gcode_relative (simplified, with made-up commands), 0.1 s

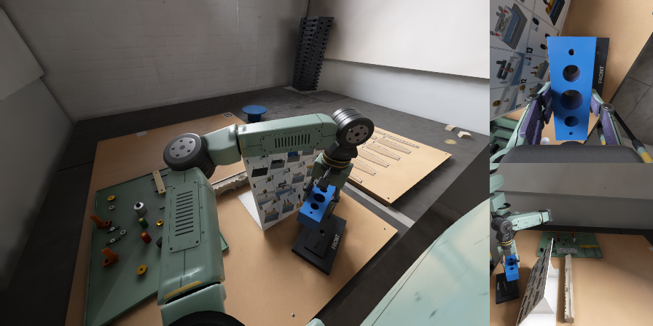R 400 -414 167, 0 0 -100, -93 -36 0, 57. Base. Camera 230 -45 576, 67 -41 -62, -52 -86 0

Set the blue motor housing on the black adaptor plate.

G91 G1 X-7.4 Y-2.8 Z-0.4 A0.0 B0.0 C0.0 S44.6
